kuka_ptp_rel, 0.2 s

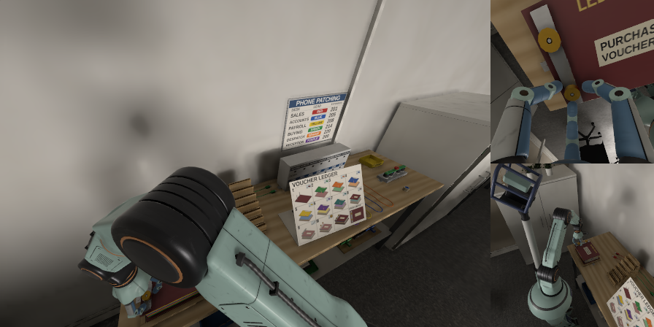R joints -48 38 97 -5 42 -169, 353 389 90, 0 -1 -100, -76 -66 1, 36, tips 0 -26 147, 23 13 146, -23 13 147. Torso joints 318. Base. Camera 49 174 738, 75 -33 -57, -40 -91 0

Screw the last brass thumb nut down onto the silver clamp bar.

PTP_REL {A1 -0.02, A2 0.04, A3 -0.07, A4 -0.01, A5 0.11, A6 -0.22}
GRIP(28.2)
SET_thumb({thumb_x 0.0, thumb_y 7.0, thumb_z 0.0})
SET_index({index_x -3.7, index_y -2.9, index_z 1.1})
SET_middle({middle_x 5.9, middle_y -4.0, middle_z 0.0})
